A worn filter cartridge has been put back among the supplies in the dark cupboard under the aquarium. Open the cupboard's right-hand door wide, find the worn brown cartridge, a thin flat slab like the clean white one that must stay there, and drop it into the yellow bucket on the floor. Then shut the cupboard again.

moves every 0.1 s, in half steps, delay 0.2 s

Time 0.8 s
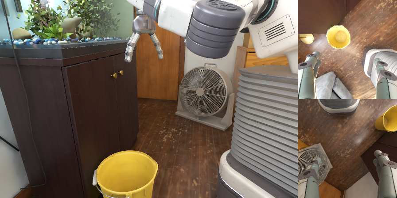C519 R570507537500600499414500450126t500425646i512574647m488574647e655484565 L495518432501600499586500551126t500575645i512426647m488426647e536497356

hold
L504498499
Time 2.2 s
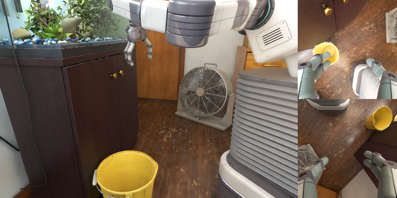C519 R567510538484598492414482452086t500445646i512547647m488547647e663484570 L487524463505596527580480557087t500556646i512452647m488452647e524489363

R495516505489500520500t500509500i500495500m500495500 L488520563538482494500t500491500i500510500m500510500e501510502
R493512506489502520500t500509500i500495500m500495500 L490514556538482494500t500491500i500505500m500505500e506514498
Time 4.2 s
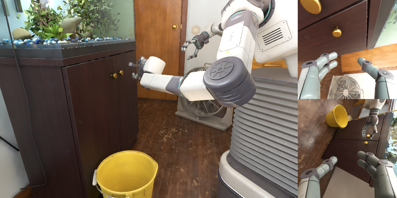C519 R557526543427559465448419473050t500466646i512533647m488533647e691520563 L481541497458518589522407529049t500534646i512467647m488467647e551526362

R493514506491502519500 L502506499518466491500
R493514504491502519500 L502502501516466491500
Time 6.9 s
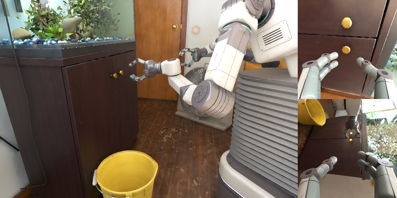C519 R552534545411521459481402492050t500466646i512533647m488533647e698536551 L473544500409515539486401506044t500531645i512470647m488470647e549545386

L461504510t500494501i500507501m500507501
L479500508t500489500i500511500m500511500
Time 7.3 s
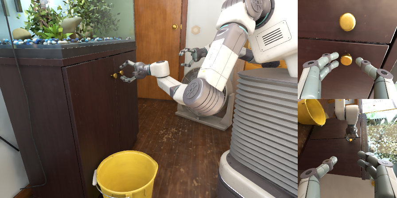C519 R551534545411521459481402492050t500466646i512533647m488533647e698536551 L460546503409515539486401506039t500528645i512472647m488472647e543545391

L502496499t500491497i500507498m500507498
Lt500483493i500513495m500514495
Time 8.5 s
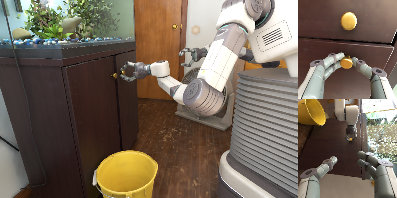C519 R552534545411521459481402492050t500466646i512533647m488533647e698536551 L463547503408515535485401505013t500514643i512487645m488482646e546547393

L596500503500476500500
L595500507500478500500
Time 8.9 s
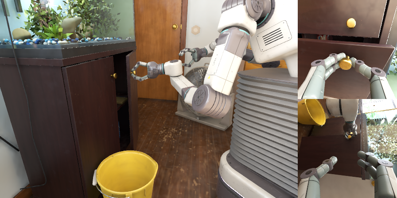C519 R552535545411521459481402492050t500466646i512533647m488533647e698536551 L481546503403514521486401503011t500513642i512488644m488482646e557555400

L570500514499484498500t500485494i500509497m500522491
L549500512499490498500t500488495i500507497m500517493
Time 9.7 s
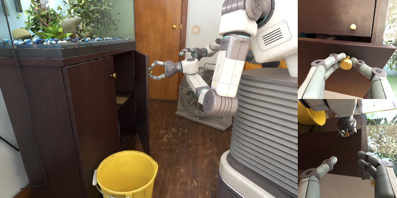C519 R552534545411521459481402492050t500466646i512533647m488533647e698536551 L499547506401515506485401500013t500514642i512488644m488480647e567559411

Lt500517503i500483502m500488500
Lt500522503i500483502
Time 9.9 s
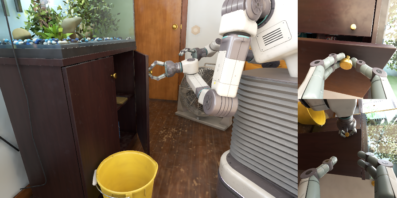C519 R552534545411521459481402492050t500466646i512533647m488533647e698536551 L499547506401515506485401500016t500515642i512486644m488479647e567559411

Li500488501m500493500
Lt500506501
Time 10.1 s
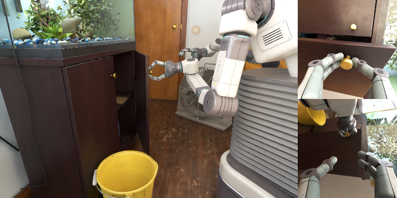C519 R552534545411521459481402492050t500466646i512533647m488533647e698536551 L499547506401515506485401500026t500521643i512480645m488475647e567559411

Lt500499500
hold
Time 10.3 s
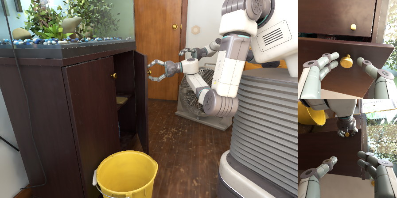C519 R552534545411521459481402492050t500466646i512533647m488533647e698536551 L499547506401515506485401500048t500535645i512470646m488468647e567559411

hold
Lt500499500
Lt500499500
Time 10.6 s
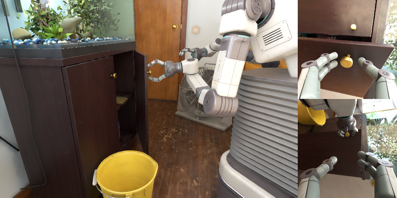C519 R552534545411521459481402492050t500466646i512533647m488533647e698536551 L499547506401515506485401500049t500534645i512468646m488468647e567559411

hold
L503496497
R497498495 L511496493
R491500488 L522498488
R482502480 L535500478501500498500
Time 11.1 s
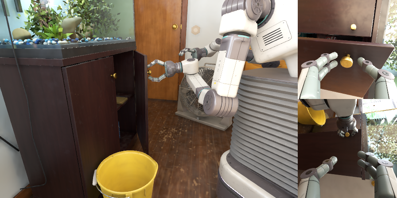C519 R552534545411521459481402492050t500466646i512533647m488533647e698536551 L499547506401515506485401500048t500533645i512468646m488468647e567559411

R474504472e474502497 L545500467503500497500t500503500i500497501m500497500
R466504466 L536506457511500493500t500508500i500491501m500491500
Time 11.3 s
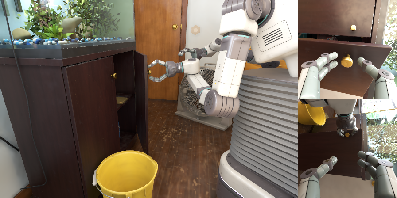C519 R551535544411521459481402492050t500466646i512533647m488533647e697536550 L501547505401515506485401500048t500533646i512468646m488468647e568559410

R460506459 L518514452518500489500t500514500i500486500m500486500
R457510458 L497522445524502483500t500517500i500483500m500483500
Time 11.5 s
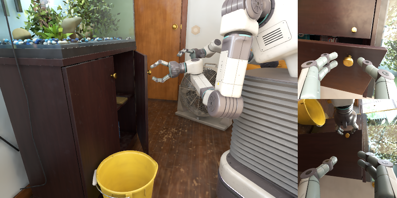C519 R548535542411521459481402492050t500466646i512533647m488533647e694537550 L506547501402516506484401499049t500534645i512468646m488468647e570559406

R457510456 L484526442528504480500t500518500i500481500m500482500
R457508456 L479528439530504480500t500518500i500481500m500481500
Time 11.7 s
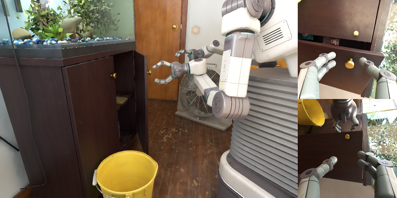C519 R544536538411521459481402492050t500466646i512533647m488533647e691538549 L508549497402520508480402493062t500540646i512461647m488461647e573557400

R457508456 L477528440530504480500t500519500i500482500m500482500
R457508458 L477528440529504478500t500516500i500483499m500486500
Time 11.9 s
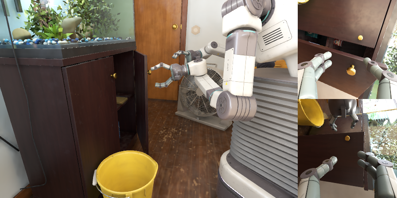C519 R539538533411521459481402492050t500466646i512533647m488533647e686539547 L506552491404526511472405484084t500551646i512450647m488450647e574555392

R457508456 L478528442531504477500i500489500m500489500
R457508458 L478526442530502480500t500505500i500493499m500493499
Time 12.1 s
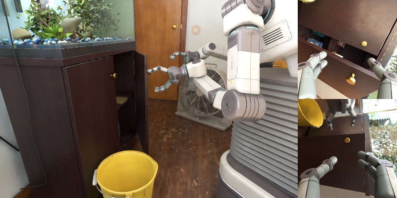C519 R534539529411521459481402492050t500466646i512533647m488533647e682540545 L504555485406532516465410475107t500563646i512438647m488438647e575550383

R460508459 L478526442530502480500t500504500
R465506464 L479526444528504480500t500502500i500499500m500498500
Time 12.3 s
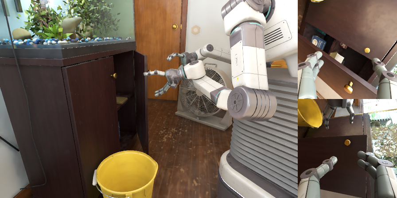C519 R528540523411521459481402492050t500466646i512533647m488533647e675542542 L501560477411539523455418463126t500572646i512428647m488429647e577542371

R471506469 L482524449526504483500m500499500
R480504479 L488516462519502487500
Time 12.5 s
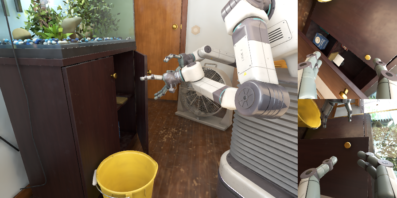C519 R525541520411521459481402492050t500466646i512533647m488533647e672542540 L499562473413542526451424457126t500574646i512426646m488427647e578539367

R488500487 L491508475512502491500
L497502488
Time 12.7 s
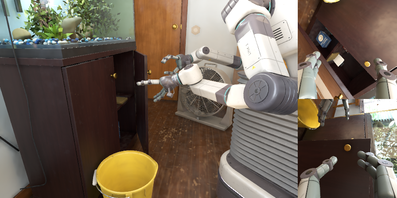C519 R521542517411521459481402492050t500466646i512533647m488533647e669543538 L497565468417545532445433451126t500575646i512426646m488426646e580533361

L500500494502500499500
hold
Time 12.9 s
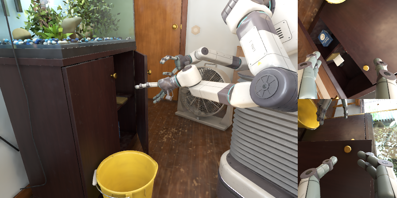C519 R520543515411521459481402492050t500466646i512533647m488533647e667543537 L496567465419547535442437448126t500575646i512426647m488426647e582530358

L502496499
hold
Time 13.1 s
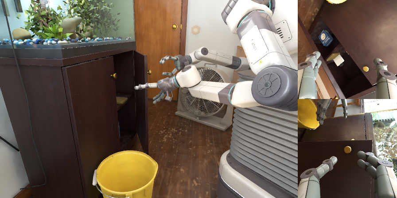C519 R519543515411521459481402492050t500466646i512533647m488533647e667543537 L495567464419547535441438448126t500575646i512426647m488426647e582529358

hold
R501496498
L502496501
hold
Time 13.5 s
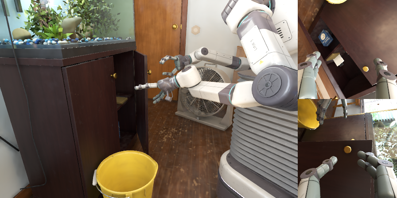C519 R519543515411521459481402492050t500466646i512533647m488533647e667543537 L495567464419547535442438448126t500575646i512426647m488426647e582529358

hold
hold
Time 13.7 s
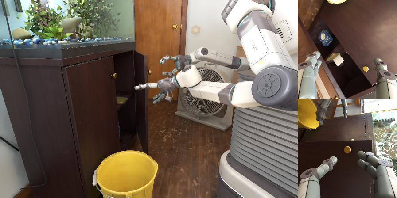C519 R519543515411521459481402492050t500466646i512533647m488533647e667543537 L495567465419547535442438448126t500575646i512426647m488426647e582529358

R488500493t500502500i500498500m500498500
R469504486t500508498i500494499m500494499 L501498498501498498500
R448508477501500502500t500503499i500498499m500498499 L499500498505496495500
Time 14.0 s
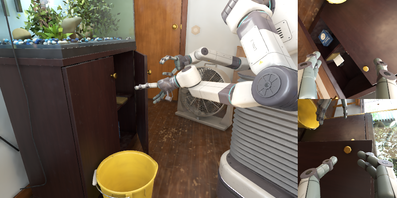C519 R519543515411521459481402492050t500466646i512533647m488533647e666543537 L496567465419547535442438448126t500575646i512426647m488426647e582529358

R436510472t500501500i500499500m500499500 L498500499506494492500
R436510470t500498501 L498502499506494490500
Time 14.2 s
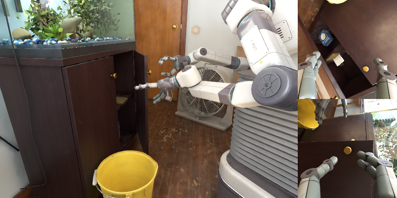C519 R516544514411521459481402492046t500468645i512531647m488531647e664542536 L496567464419547535441438447126t500575646i512426647m488426647e582529358

R446508475t500502501i500498501m500498501 L498502499507492488500
R462506481t500508500i500492500m500492500 L498502499509492487500
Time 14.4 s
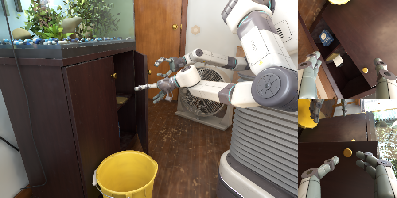C519 R509545511411520459482402492042t500470645i512529646m488529646e658541533 L495567464420549534441441445126t500575646i512426647m488426647e582530359

R476502488t500512500i500488500m500488500 L498502499509492487500
R490500492t500512500i500487500m500487500 L499502498507490486500
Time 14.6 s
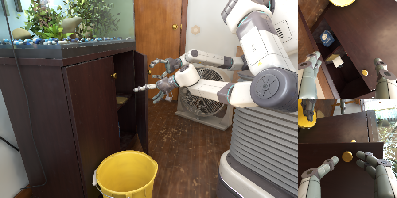C519 R502547508411520459482402492042t500470646i512529647m488529647e650538530 L495568464421552533440447441126t500575646i512426647m488426647e582531360

Rt500503499i500497499m500497499 L498502499507490486500
Rt500508497i500494498m500494498 L498502499509492487500
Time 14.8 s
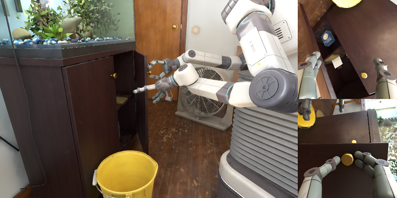C519 R499547507411520459482402492027t500478645i512522647m488522647e648538529 L494569464423555533439451437126t500575646i512426647m488426647e581532360

Rt500516492i500488494m500490495 L498502499509492487500
Rt500521490i500484494m500485494 L498502499509492487500
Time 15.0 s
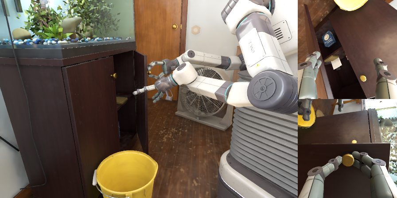C519 R499547507411520459482402492022t500480646i512519647m488518647e648538529 L494569464424557531439455435126t500575646i512426647m488426647e581533361

Rt500520491m500487495 L498502499508492485500
R502492499501500502500t500515494i500488496m500491497 L497502497508490485500
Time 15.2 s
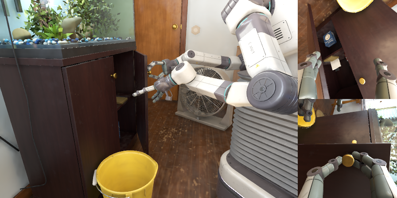C519 R499548507411520459481402492020t500481645i512518646m488517645e648538529 L494570464426560531439460432126t500575646i512426647m488426647e581533361

R504490499t500513496i500490497m500493498 L498500499509490487500
R511490503501498502500t500515495i500488496m500491497 L498502499509492487500
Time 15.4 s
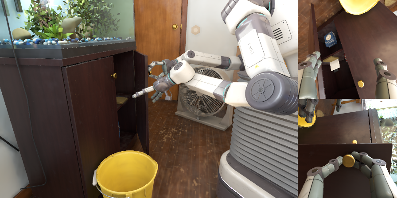C519 R499548507411521459481402492017t500483643i512517645m488515645e648538529 L493571464429563531439467428126t500575646i512426647m488426647e580534362

R523492508500494500500t500518493i500486495m500489496 L497502497507492488500
R544492517502488499500t500520491i500485494m500487495 L497502497507492488500
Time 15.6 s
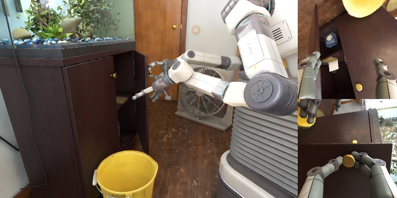C519 R499548507411521459481402491017t500482644i512517646m488515645e648538529 L493572464431565531440471426126t500575646i512426647m488426647e580535363

R563492526501484498500m500488495 L498502499509492487500
R578492537501480498500 L497502503508492485500
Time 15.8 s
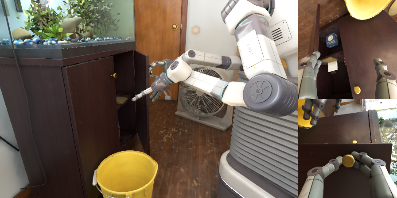C519 R502548508412521457481402491017t500482644i512517646m488515645e652538533 L492572463433568530441477423126t500575646i512426647m488426647e580536364

R585492547503478497500e554488556 L496502507508490485500e487522522
R585492554503478497500 L494504522507490488500
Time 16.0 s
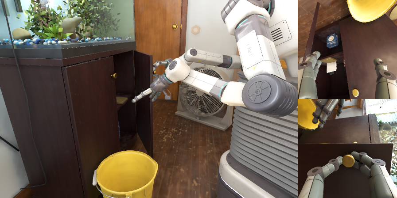C519 R507548510414522453480403489016t500482644i512516646m488515645e654538535 L492573463435570531442481421126t500575646i512426647m488426647e579536364

R585492560503478497500 L490504540506490490500
R582492567501478498500 L483504560504488491500
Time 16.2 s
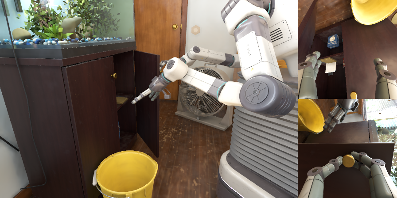C519 R516548514419524447480403487016t500482644i512516645m488515645e660537541 L491574464438572531444487418126t500575646i512426647m488426647e578538366

R577492570502480499500 L481506576502488491500
R572492574502482499500 L479506591502488491500
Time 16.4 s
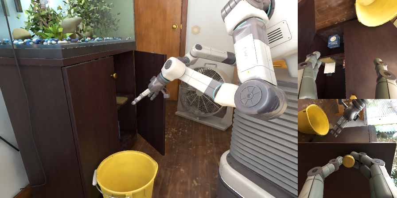C519 R525548520423526442479404484015t500483644i512515645m488515645e666536545 L490574468440574530446491416126t500575646i512426647m488426647e576541370

R569492579501484498500i500489496m500487495e527478530 L479506599502488491500
R564492584501486498500e520476530 L478506601502486491500
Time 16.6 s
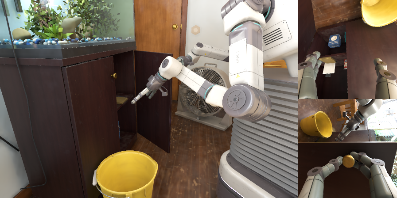C519 R533548527428527436480404482015t500483644i512514645m488515645e671535548 L488576476441576528450493414126t500575646i512426647m488426647e570547378

R561492589502488499500e513476525 L478506601502486491500
R553492589502490499500t500518493i500494498m500488495e504476522 L475506598502488491500
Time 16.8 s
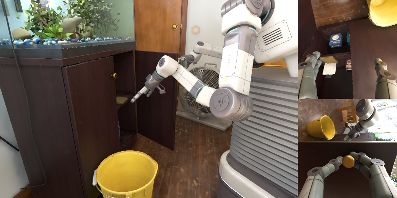C519 R540548535432529433480404480014t500483644i512513645m488515645e674533551 L486577486442577526454495411126t500575646i512426647m488426647e564552389

R548492593502492499500t500520491i500492497m500486493e495472520 L472506597504488493500
R541492597i500493497e485468521 L467508594504488493500
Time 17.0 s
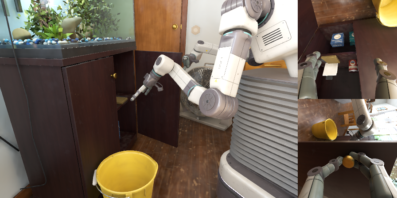C519 R547548546436530429480404478014t500483644i512512644m488515646e676529555 L482578499444580522460497409126t500575646i512426647m488426647e557556407

R533494599500498500500i500494498m500485493e476466519 L463508587502488491500
R527494600 L454510583502488491500
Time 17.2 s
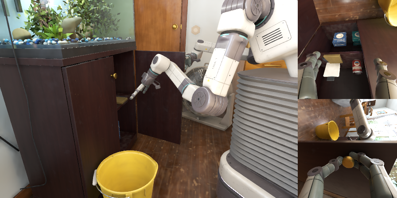C519 R552548555439530427481405477014t500482644i512512644m488515646e676526557 L479580510445581521464499407126t500575646i512426647m488426647e554557419

R520494596500500500500 L449512578502488493500
R512494575t500520491i500496500m500483491 L446510575502488493500
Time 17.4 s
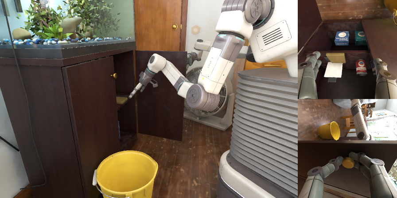C519 R555548563439530426481405476015t500482644i512512643m488516646e675525558 L476580517446582519467500406126t500575646i512426647m488426647e552556424

R507494550 L447510570504488493500
R502494524i500498502m500481490 L454510558504490493500
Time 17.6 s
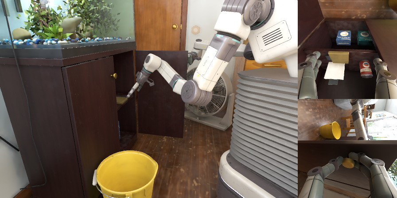C519 R557548573441530425482405476015t500482644i512511642m488517647e671521560 L471582525448584517472502404126t500575646i512426647m488426647e548555435

L461508548503492495500
Ri500500503m500479490 L473502532501496498500
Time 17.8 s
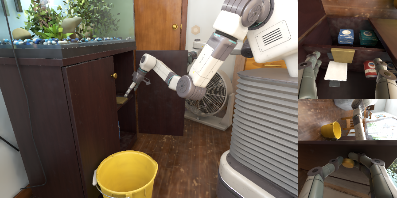C519 R558548579441530425482405476015t500482644i512510642m488518647e667517561 L464584535450585515477504403126t500575646i512426647m488426647e543549448

L483500521501498498500
L492498510
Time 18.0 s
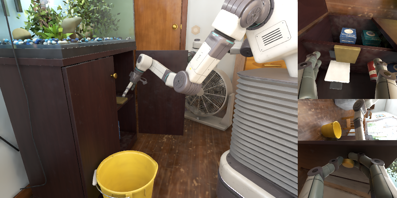C519 R558548580441530425482405476015t500482644i512510642m488518647e667517561 L461585538451586514479504402126t500575646i512426647m488426647e542548451

hold
Rt500521491i500501504m500479489
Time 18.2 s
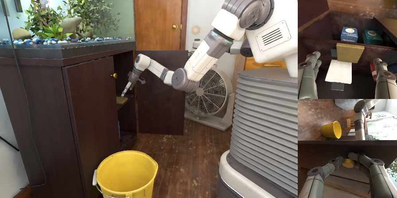C519 R558547580441530425482405476015t500482644i512510642m488518647e667517561 L459586541452586514480505402126t500575646i512426647m488426647e541546454

L501496498
hold
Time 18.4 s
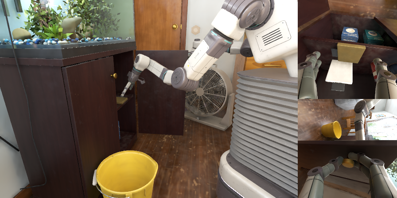C519 R559547580441530425482405476015t500482644i512510642m488518647e667517561 L458586541452586514480505402126t500575646i512426647m488426647e541546455

Ri500503503m500478488
L501498498
L501498496
hold
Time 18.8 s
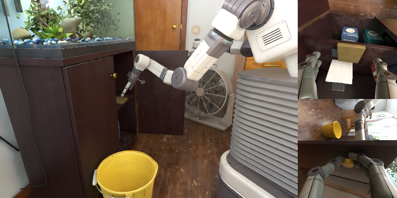C519 R559547580441530425482405476015t500482645i512510642m488518647e667517561 L458586541452586514480505402126t500575646i512426647m488426647e541546455

Rt500521490i500504504
hold
